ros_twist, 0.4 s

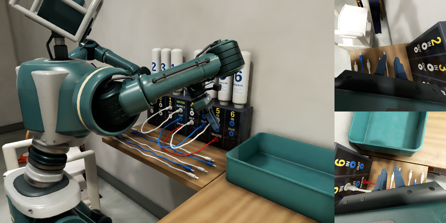R 479 -270 944, 20 -48 -85, -92 -38 0, 19. L 481 211 942, 24 54 -81, 93 -37 2, 22. Base. Camera -290 -740 1273, 69 66 -29, 69 -73 -1

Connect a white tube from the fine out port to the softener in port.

right_twist: {linear: {x: 0.000, y: -0.011, z: -0.155}, angular: {x: -0.17, y: -0.04, z: -0.73}}
right_gripper: {position: 0.019}
left_twist: {linear: {x: 0.000, y: 0.044, z: -0.185}, angular: {x: 0.04, y: 0.02, z: 0.71}}
left_gripper: {position: 0.022}
cmd_vel: {linear: {x: 0.000, y: 0.000}, angular: {z: 0.000}}
